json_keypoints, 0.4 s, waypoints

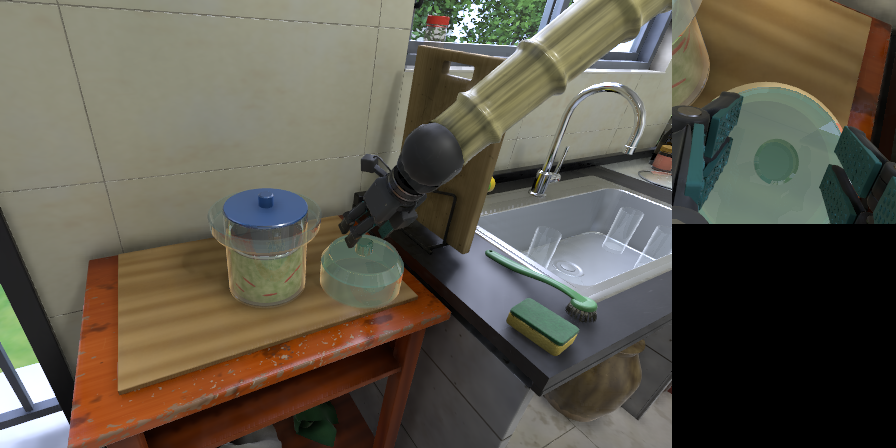R 602 -386 110, 54 -16 -83, -28 -96 1, 68. Camera 253 117 463, 56 -66 -50, -74 -67 7
{"arm": {"points": [537.4, -366.3, 209.8, 614.1, -344.1, 110.1, 589.4, -428.1, 110.8]}}

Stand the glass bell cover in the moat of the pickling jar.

{"arm": {"points": [540.0, -367.2, 192.2, 617.0, -344.8, 92.7, 592.3, -428.9, 93.3]}}
